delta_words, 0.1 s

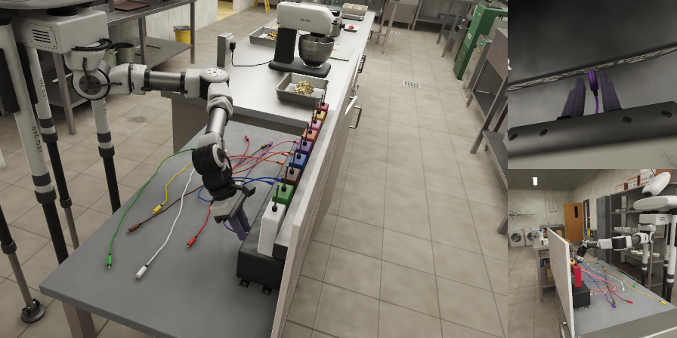R 33 671 725, 46 88 -15, -33 1 -94, 23. Base. Camera 717, 5 55 84, 100 -9 0

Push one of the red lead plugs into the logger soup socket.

R left 4 up 7 away 1 tipaway 0 B500500500
